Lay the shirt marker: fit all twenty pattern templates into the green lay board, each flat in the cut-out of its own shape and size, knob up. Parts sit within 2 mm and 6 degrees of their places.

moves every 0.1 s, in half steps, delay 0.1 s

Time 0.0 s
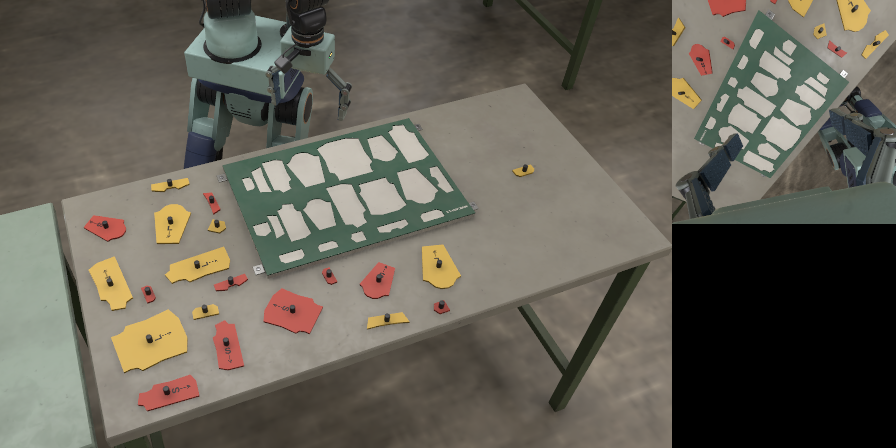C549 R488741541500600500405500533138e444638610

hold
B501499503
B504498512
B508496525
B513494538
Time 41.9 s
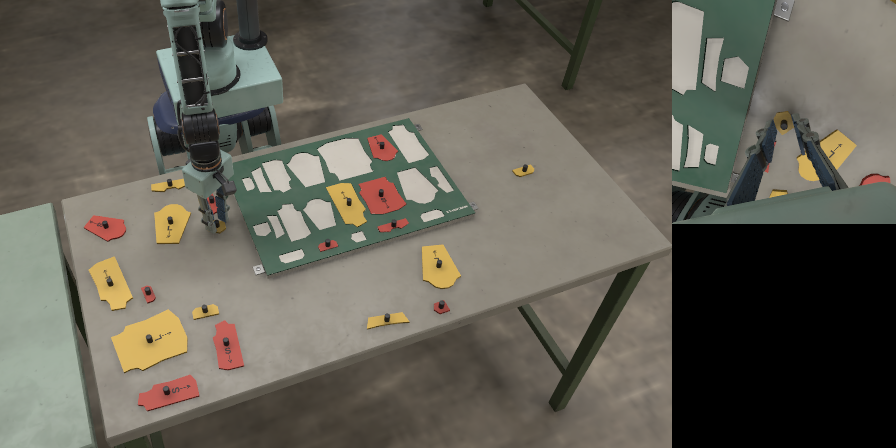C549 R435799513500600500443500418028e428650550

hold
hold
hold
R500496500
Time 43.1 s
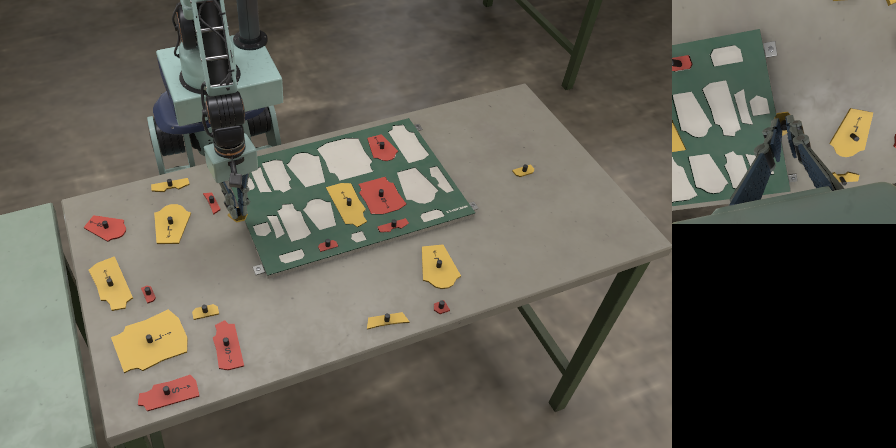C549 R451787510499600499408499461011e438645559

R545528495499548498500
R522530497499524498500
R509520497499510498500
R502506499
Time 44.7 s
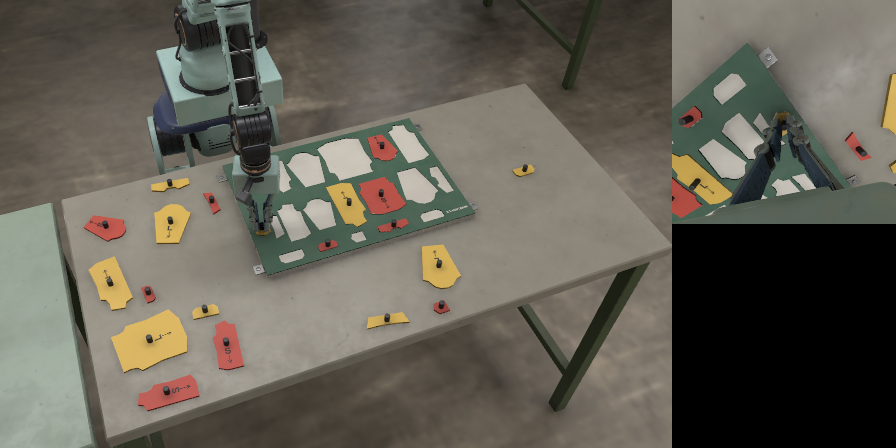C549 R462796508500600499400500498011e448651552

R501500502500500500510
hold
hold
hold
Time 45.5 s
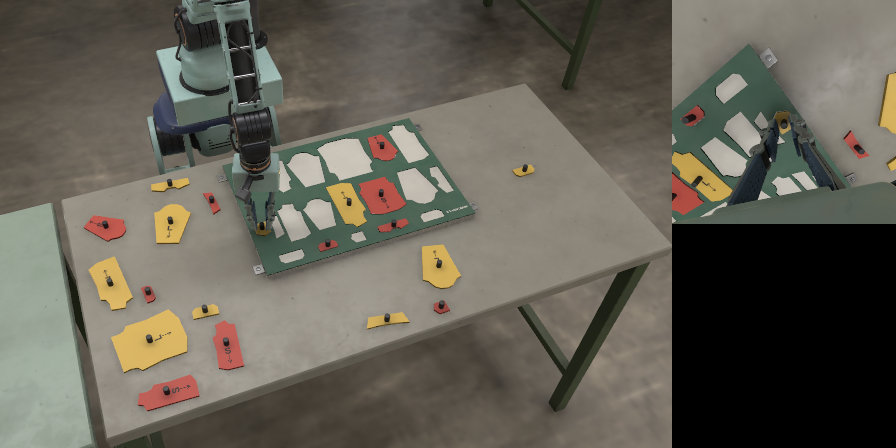C549 R461793508500600499400500498021e447650554

R392482512504490501509
R377492511504490501500
R373500512504490501500
R371502513504488501500
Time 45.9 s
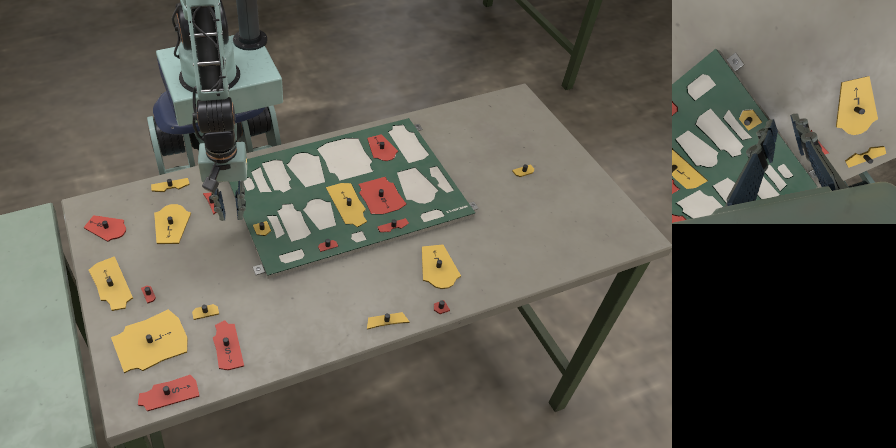C549 R441789511500600501400500492030e436646558

R381504512503490503500
R396508511503490503500
R420514507
R444520505501496502500
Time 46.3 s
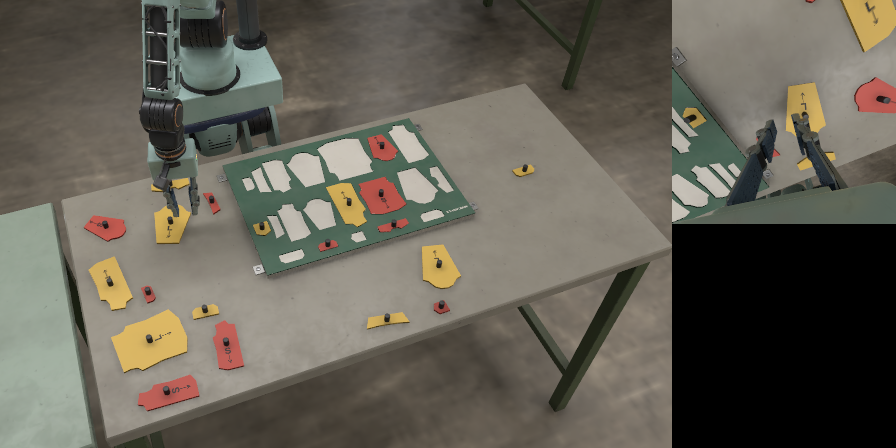C549 R416790514500600504401501484030e424646557

R471516502
R490508501501498502500
hold
hold
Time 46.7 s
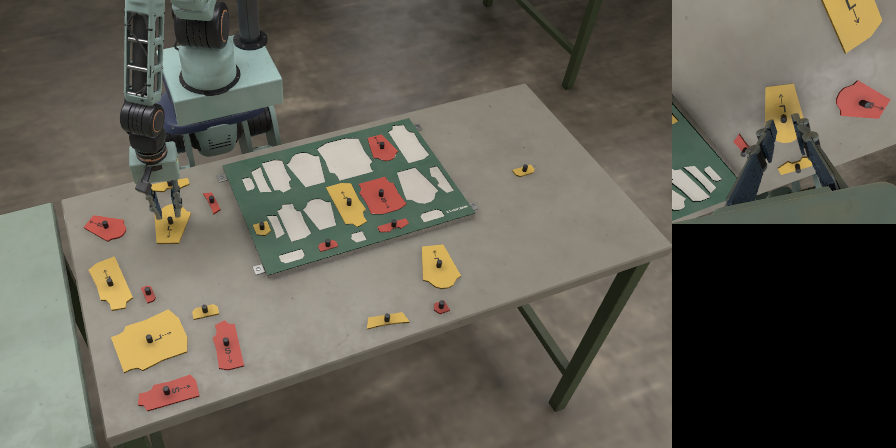C549 R408793515499600505402500482030e420647554

hold
R500510500
R500520500
R501526502
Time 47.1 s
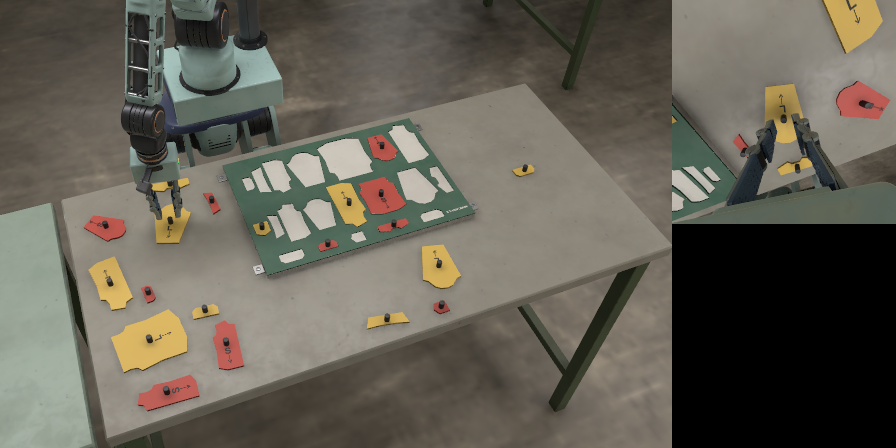C549 R408793515499600504402500482030e421648554

R502524499
R500518500
R500510500500500500470
R500504500
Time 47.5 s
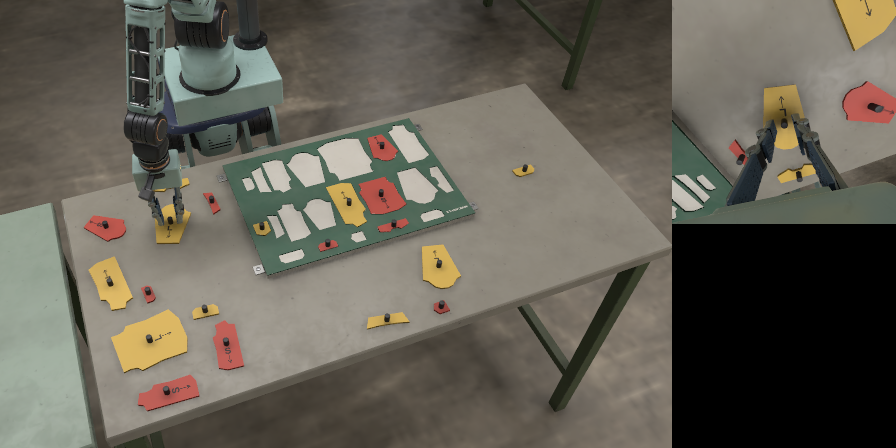C549 R408798515499600505402500482030e420650549

hold
hold
hold
hold
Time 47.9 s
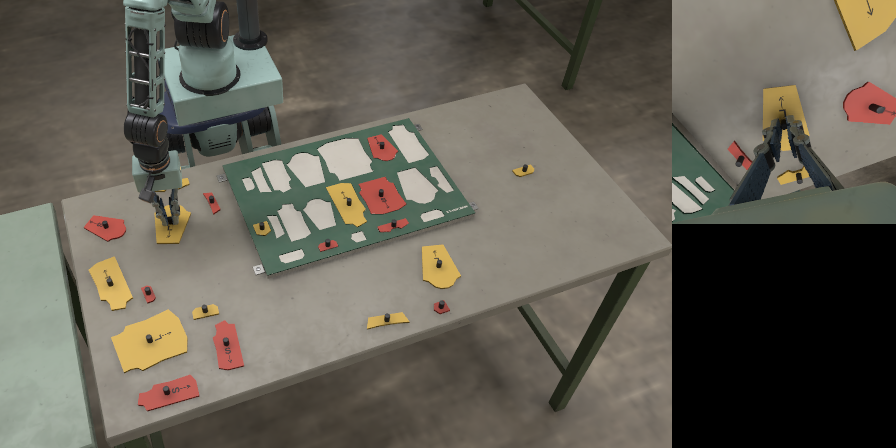C549 R408799515499600505402500482011e420651549

R500496500
R500478500
R509458501500498500500
R543446502500494500500
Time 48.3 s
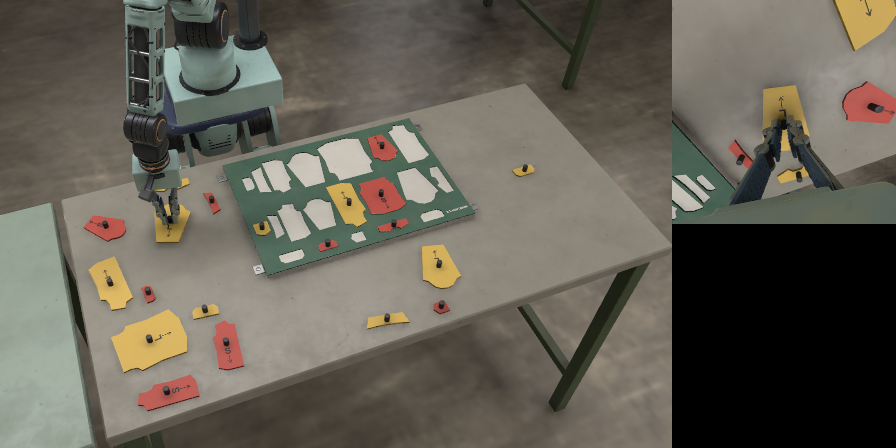C549 R408797514499600505402500482011e420650550

R580444506501490502500
R609462515501486502500
R621486526502486499500
R623500536501486497500
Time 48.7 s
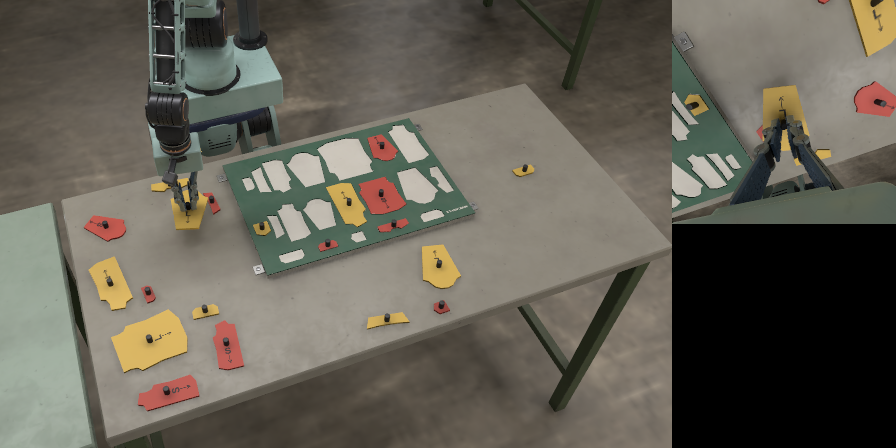C549 R423787516497600504403499475011e428644561

R623500544501488497500
R620500553499488498500
R617500563499488498500
R610500574501488497500
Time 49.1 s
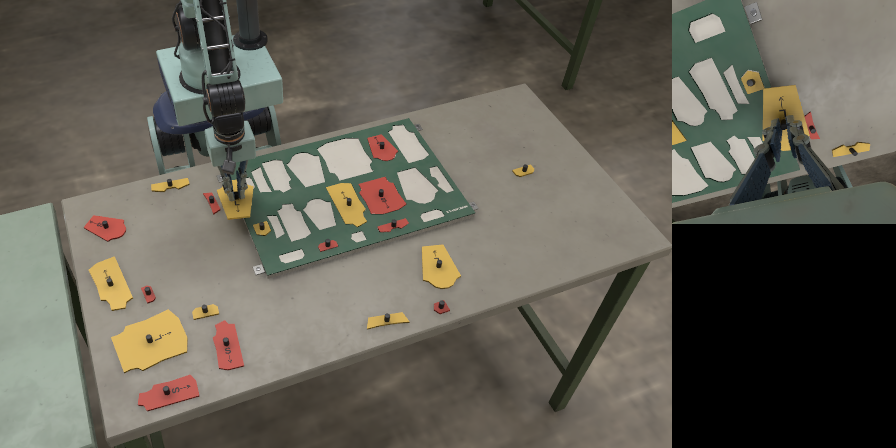C549 R450786525497600504406499466011e437642566

R602500579501488497500
R595500585501486497500
R589504592501486497500
R576512590501488497500
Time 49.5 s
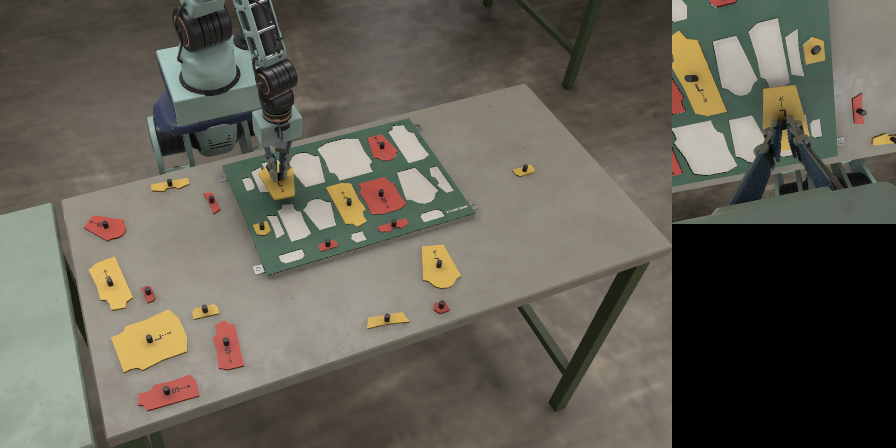C549 R473787541497600504410499457011e445641573

R557520580502490499500
R534528554
R516530526501498497500
R505520509
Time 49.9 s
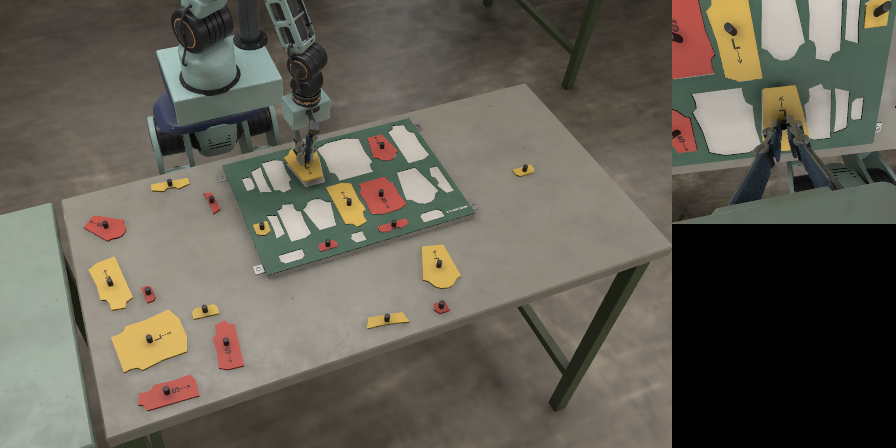C549 R486790558496600503413499450011e453643576

hold
hold
hold
R499506498
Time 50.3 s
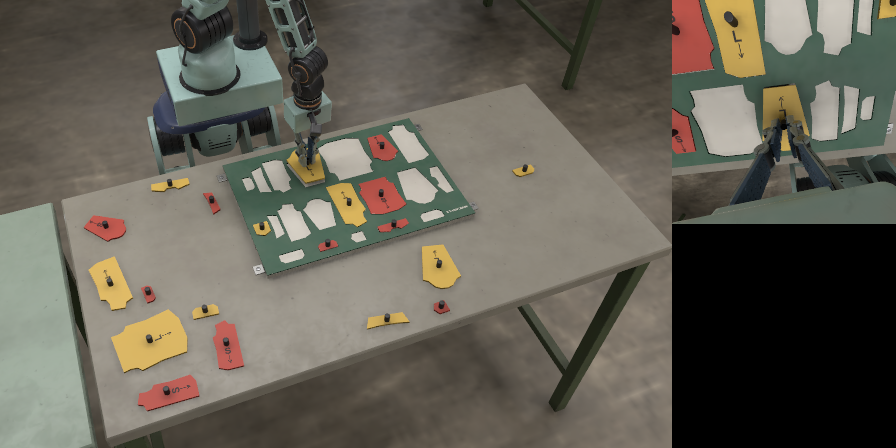C549 R486793559498600504413500450011e455644574

R500510500
R502510499
R500508500
R500508500
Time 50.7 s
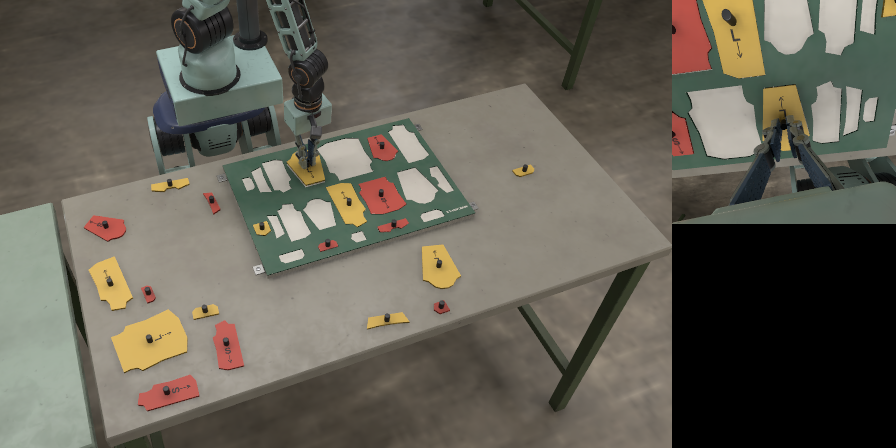C549 R487795559498600504413500450011e456645573

R500510500
hold
hold
R500502500502500499510
R500502500502500499509
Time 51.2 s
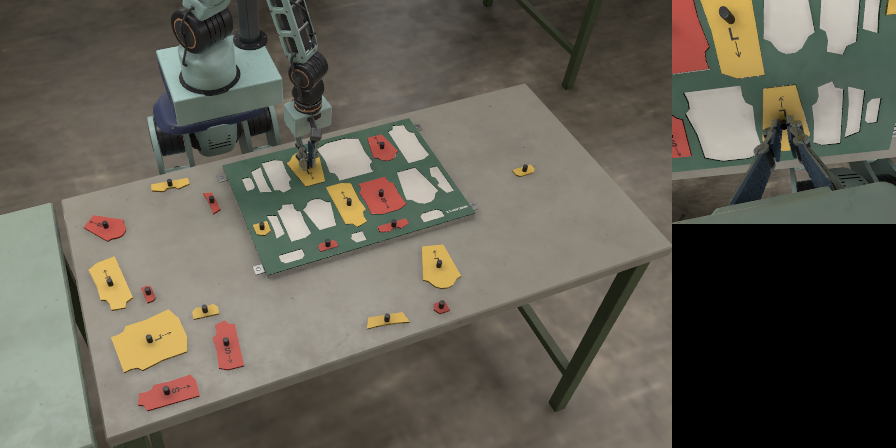C549 R486796559498600504413500450011e458646572

R500502500500500500500
R500500500
R500496500
R499480498
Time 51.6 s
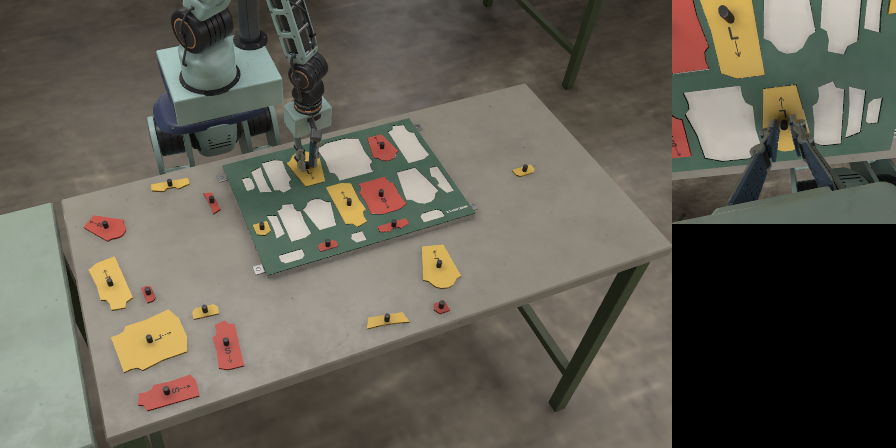C549 R487796559498600504413500450020e458646572

R495464491500502500500
R475464460500514500500
R453476427500528500510
R434488409500534500500
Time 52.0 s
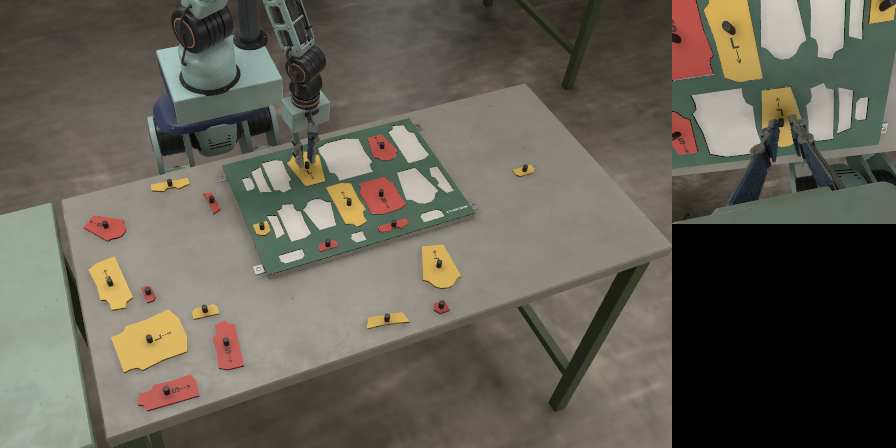C549 R484790555498600504411500454020e452643574

R421496407498534501500
R414498411496532501500
R407500416498530501500
R402500424498528501500
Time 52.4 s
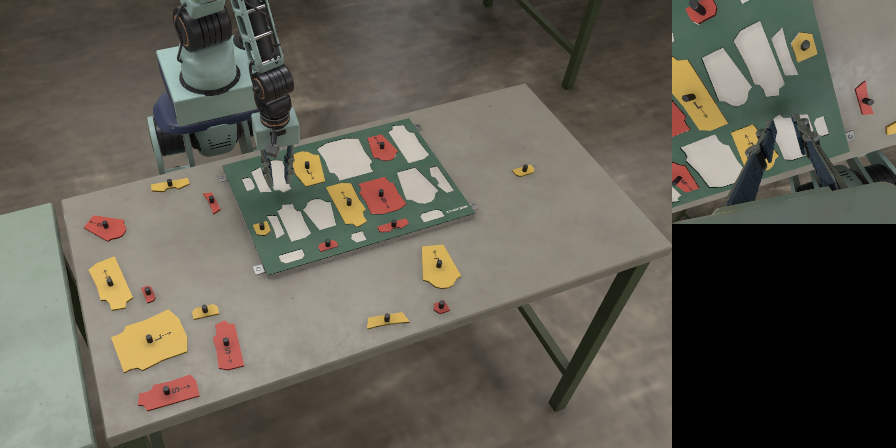C549 R468789536499600504403500478030e444642569

R395502431496528501500
R392500440496528501500
R387500444498528501500
R384500452499528503500
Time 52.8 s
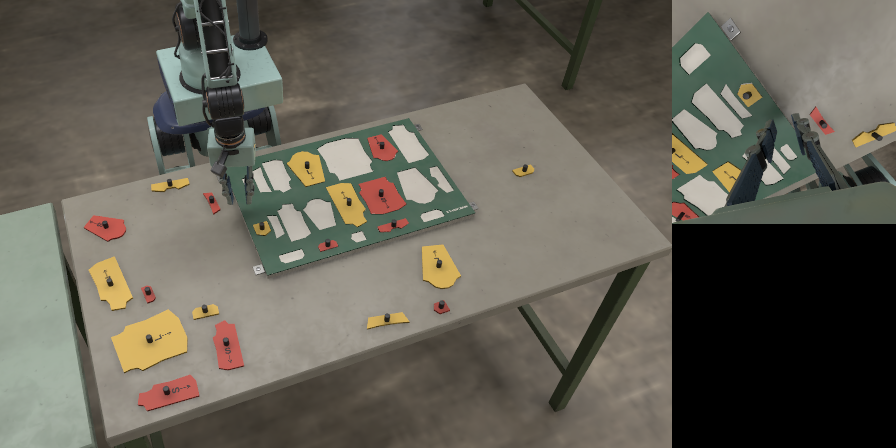C549 R445789521501600503400501499030e436643563

R381502457497528503500
R382500465497528503500
R380500472499530503500
R378500477498532501500
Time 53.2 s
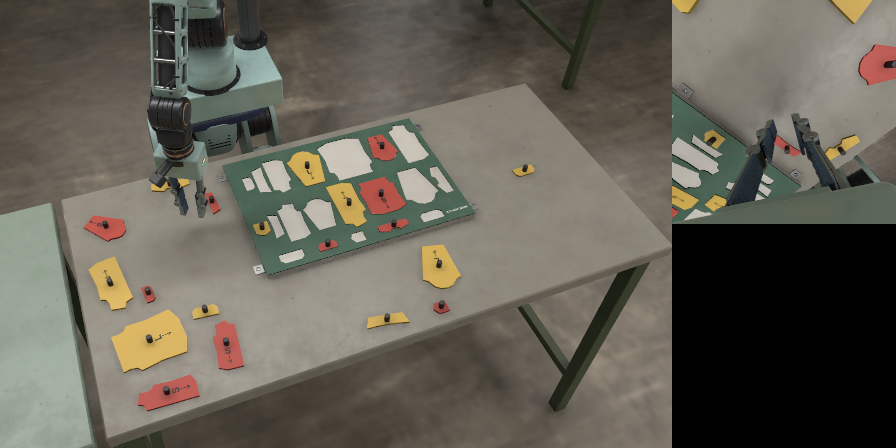C549 R419789512501600502402500520030e427645558

R378500483498534501500
R377500492499536503500
R379502498497538503500
R393506503499538503500
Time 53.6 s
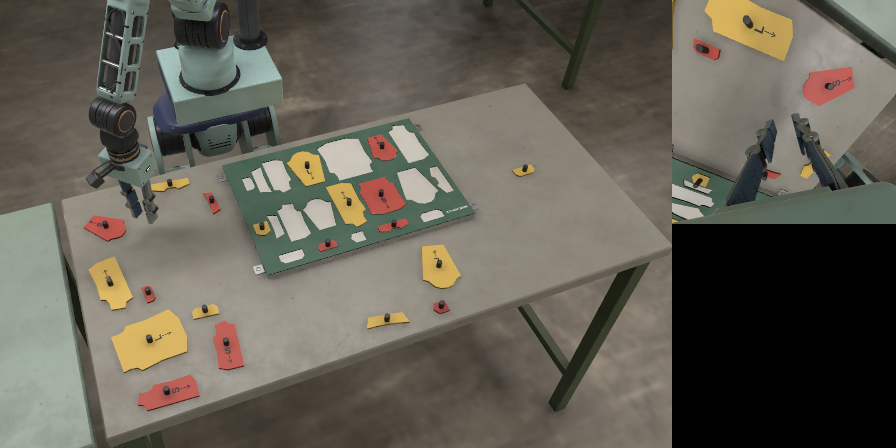C549 R392789509501600501410501544030e417648554

R410510508499534503500
R438516509499524503500
R464520506499516503500
R486514503
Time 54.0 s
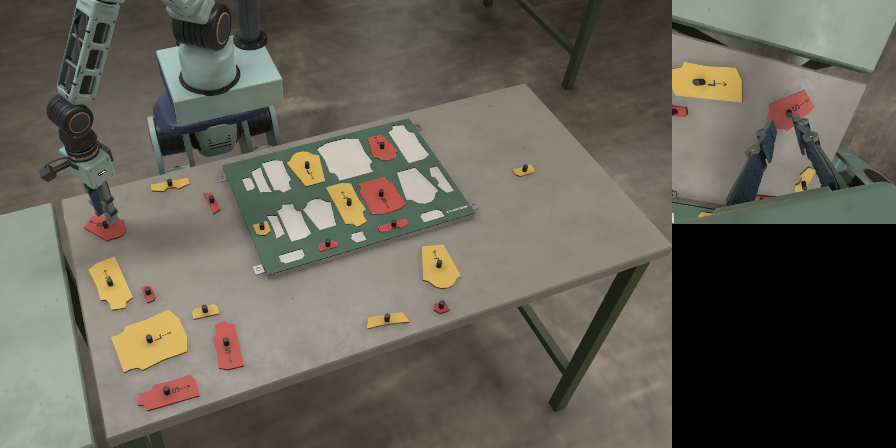C549 R373791511501600500424500565030e408651550

R496504501
hold
hold
R500510500
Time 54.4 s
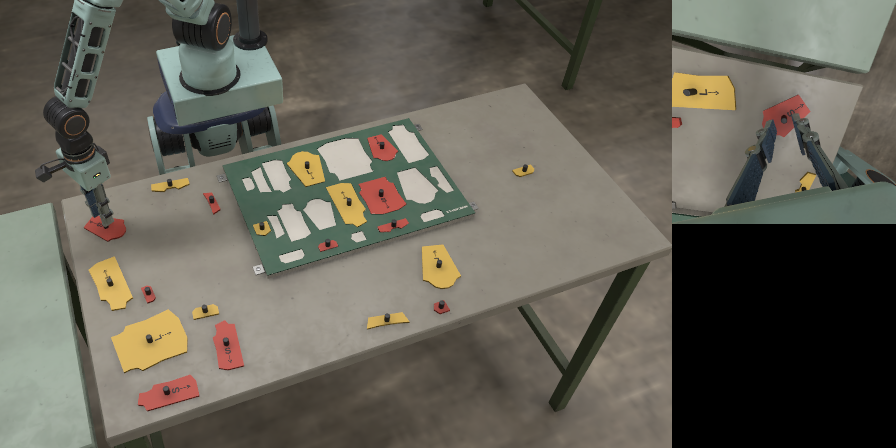C549 R371793511500600500426500567030e407652549

R500520500
R500526500
R502524499
R500518500
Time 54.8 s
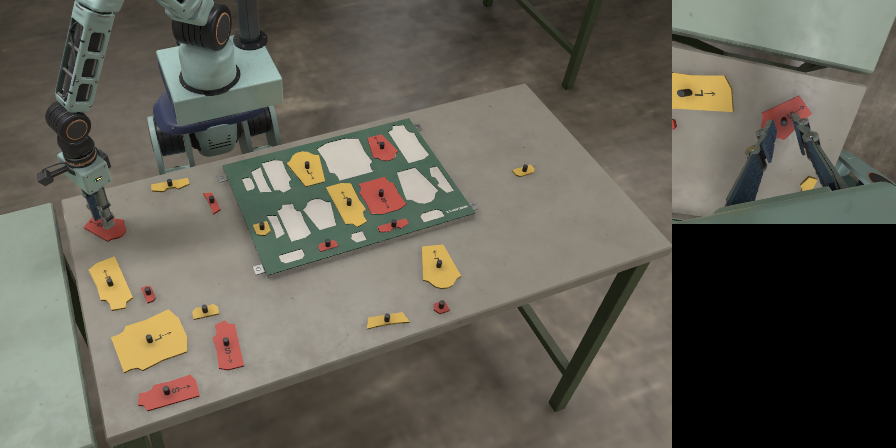C549 R371796511500600500426500567030e406654547

R500510500500500500470
R500506500
R500502500
hold
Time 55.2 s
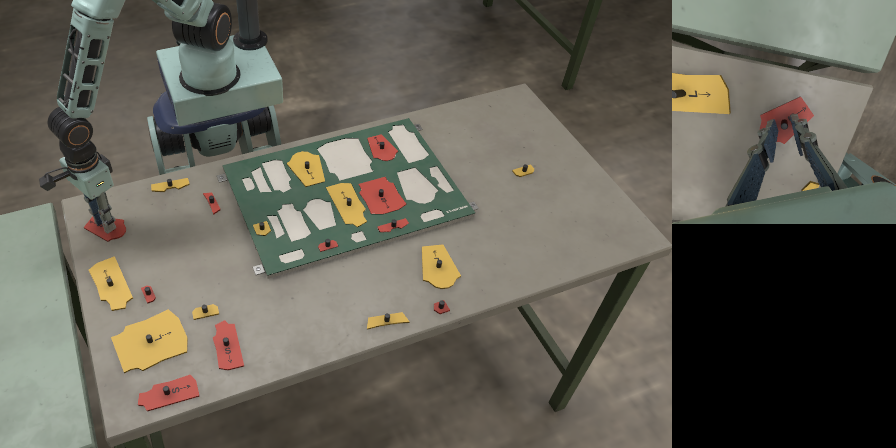C549 R371799511500600500426500567020e405656546

hold
hold
R500496500
R500478500
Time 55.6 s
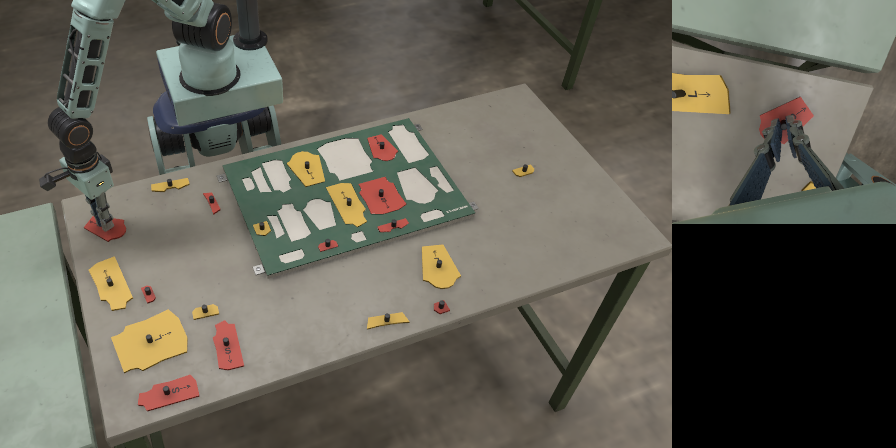C549 R371799511500600500426500567011e405656546

R509458501500496500500
R544446506500476500500
R586446508500456500500
R614464511500440500500
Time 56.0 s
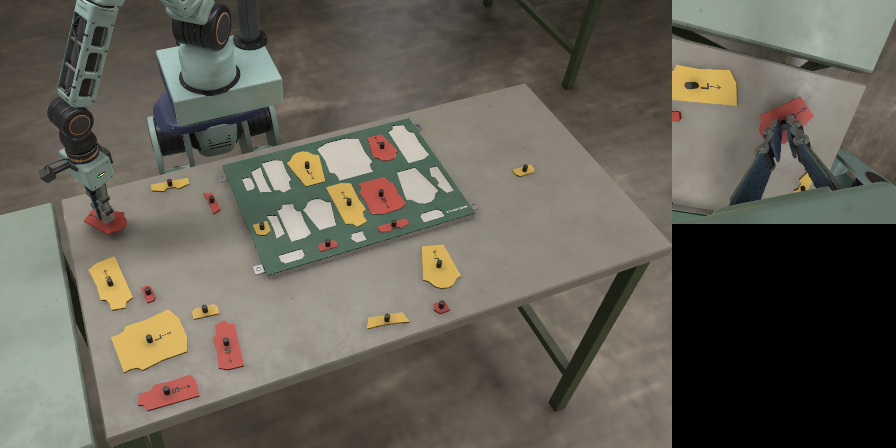C549 R375791511500600499421500561010e409651551

R627484513502432499500
R632496513502430499500
R629500512502430499500
R630500514501430497500
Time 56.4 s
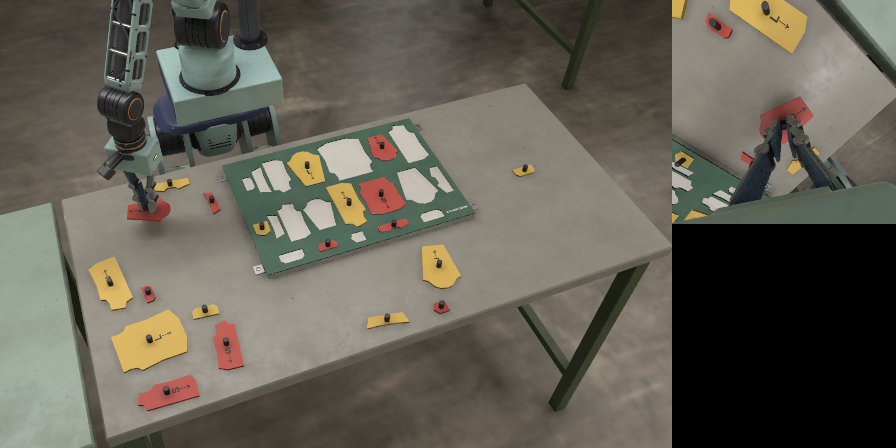C549 R401786514499600500402499517011e420644561

R630500514501430497500
R629500512499430498500
R629500512499432498500
R634500513501430497500
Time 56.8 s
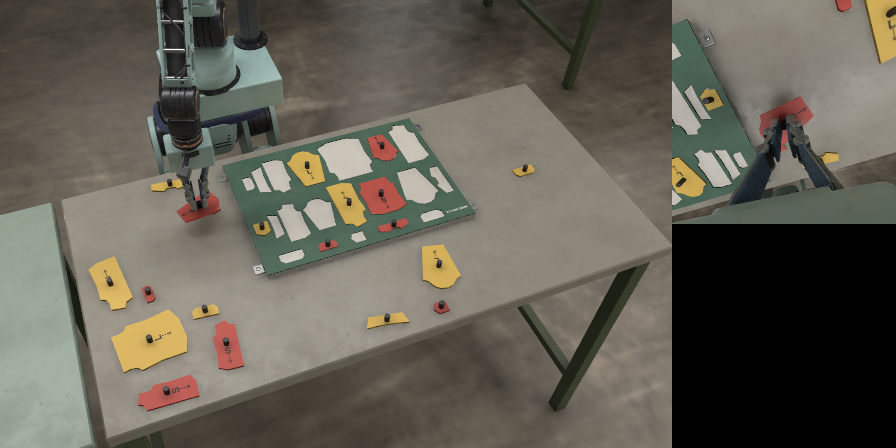C549 R430786516499600500406499465010e428643564

R632500513501430497500
R634500513501430497500
R631500511499430498500
R630502514499430498500
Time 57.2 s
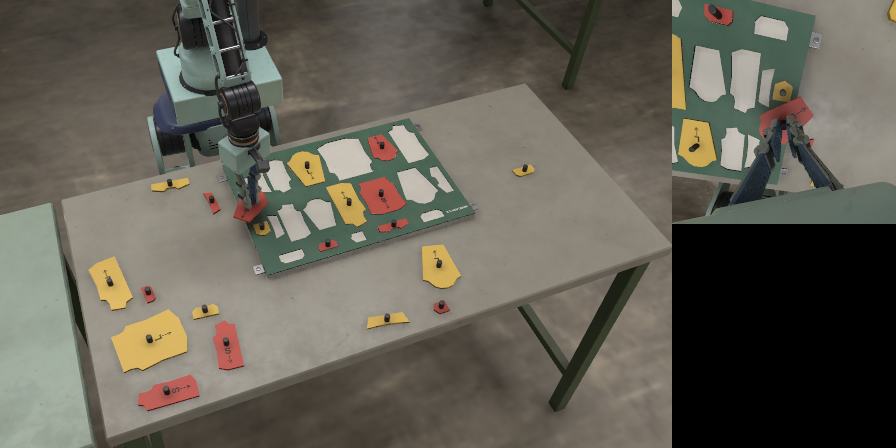C549 R459786518499600500438499422010e437644563

R629504512501432497500
R617512512502438499500
R596522509499448498500
R564528507499466498500
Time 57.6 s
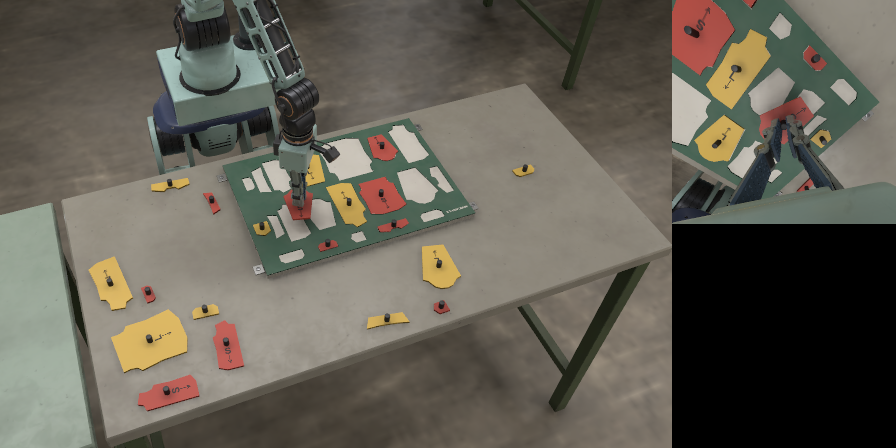C549 R486787521499600500483500401011e447648557

R533530503499482498500
R510520499
hold
hold
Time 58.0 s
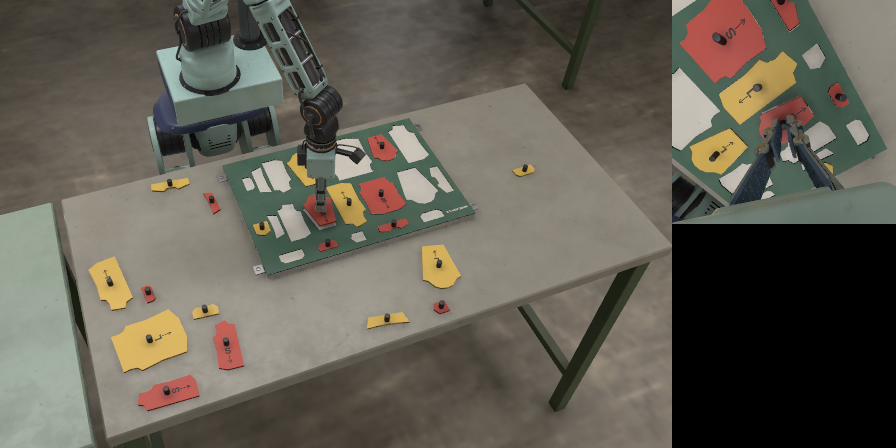C549 R495793521500600500501500400010e453653552

hold
R500504500
R500508500
R500510500
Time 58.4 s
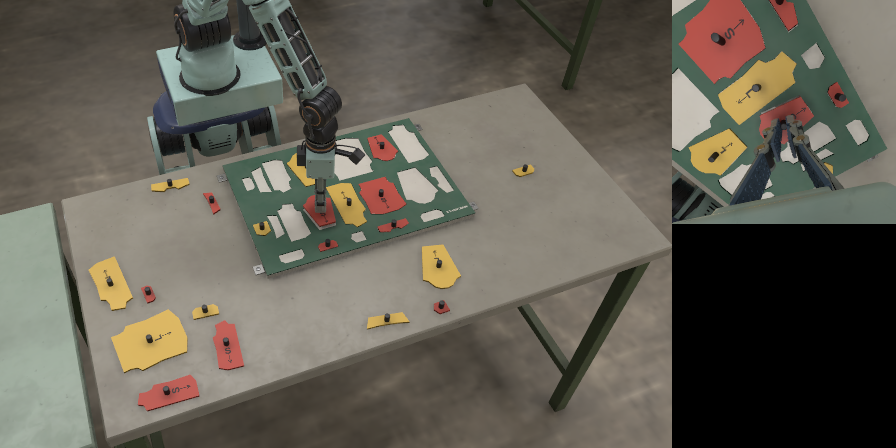C549 R495793521500600499500499400010e453653552

R500508500
R500508500
R500508500
R500506500
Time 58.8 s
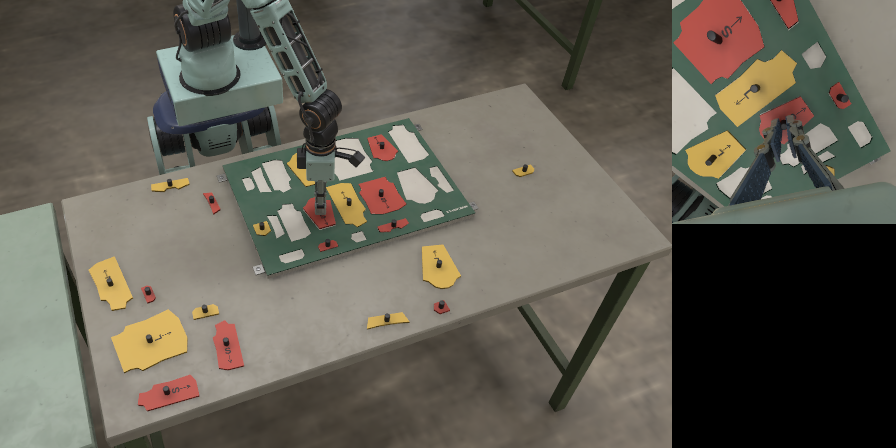C549 R495795521500600499500499400010e454654551

hold
hold
R500500500500500500510
hold
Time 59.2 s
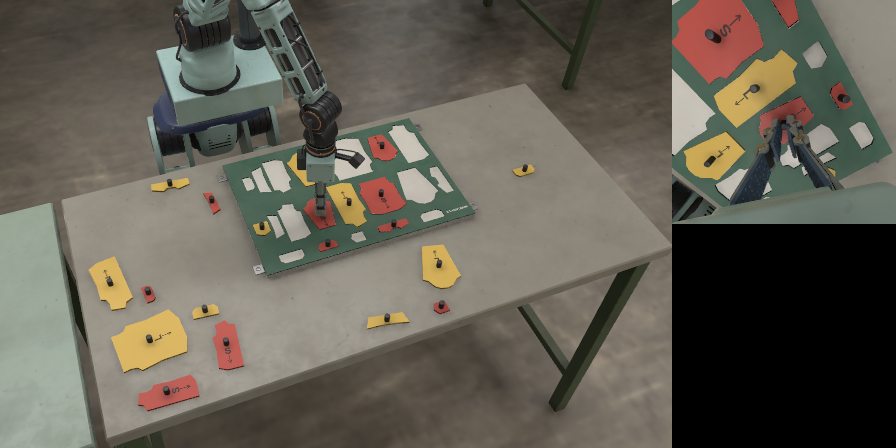C549 R495796521500600499500499400010e454654551

hold
hold
R497488499
R497468497500504500500
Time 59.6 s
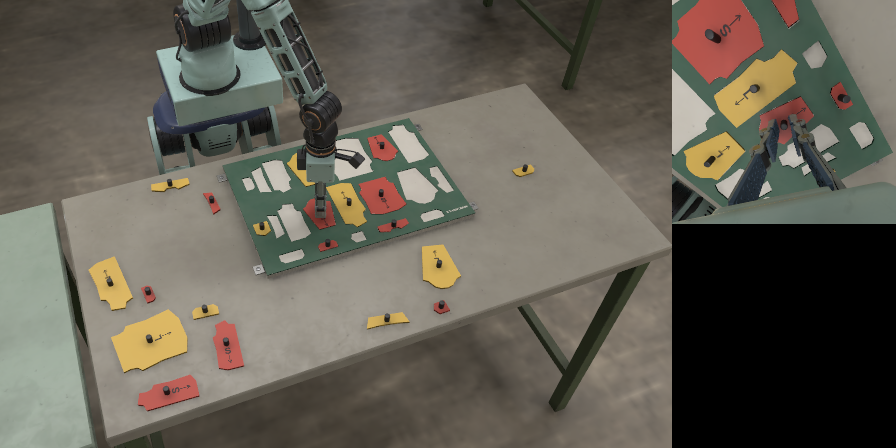C549 R495796521500600500500500400021e454654551

R480460479501524502500
R454470448501554504500
R436484425502578506509
R430494421502588506500
